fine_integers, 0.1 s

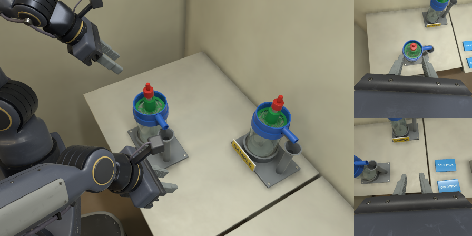R 413 -95 287, 59 18 -79, 28 -96 0, 30. L 347 219 368, 59 4 -81, 5 -100 0, 44. Base. Camera 362 -383 869, 15 61 -78, 97 -23 1
41290,-9455,28741,-28556,-4117,-9750,3044,34705,21907,36773,-29681,-789,-9616,4399,0,0,0

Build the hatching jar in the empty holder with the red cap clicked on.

done
